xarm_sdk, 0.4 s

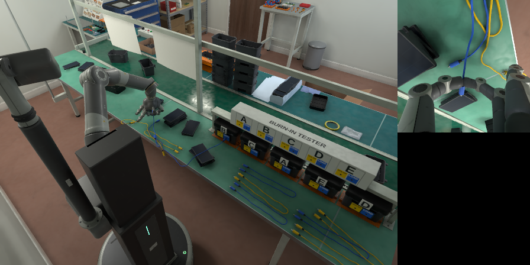R 454 -537 815, 23 -9 -97, 54 84 5, 0, tips 0 -13 158, 30 106 172, 0 8 160, -30 108 170. Base. Camera -714 204 1868, 52 -53 -68, -73 -68 -3
arm.set_servo_cartesian([453.8, -536.8, 815.4, 177.0, 13.9, 146.4])
arm.set_gripper_position(0)
arm.move_thumb(0.0, -13.0, 158.2)
arm.move_index(30.3, 105.8, 171.6)
arm.move_middle(0.0, 7.6, 160.4)
arm.move_ring(-30.3, 108.1, 170.3)
base.move(0.0, 0.0, 0.0)

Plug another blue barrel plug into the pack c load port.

arm.set_servo_cartesian([453.0, -536.4, 819.2, 176.9, 13.8, 146.4])
arm.set_gripper_position(2)
arm.move_thumb(0.0, -8.0, 155.2)
arm.move_index(30.3, 107.8, 170.6)
arm.move_middle(0.0, -1.4, 155.4)
arm.move_ring(-30.3, 107.1, 170.2)
base.move(0.1, 0.0, 0.0)
